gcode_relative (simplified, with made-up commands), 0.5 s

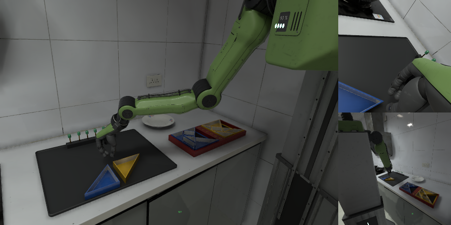R 535 -331 81, -10 4 -99, 86 -51 -11, 14, tips 14 32 125, 23 61 126, 7 61 126, -10 40 66. Base. Camera 478 417 550, -22 -91 -36, -98 21 6

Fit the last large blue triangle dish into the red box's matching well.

G91 G1 X-1.4 Y-1.0 Z-0.3 A0.0 B0.0 C0.0 S13.7
M100 (base) -0.1 0.0 7.8
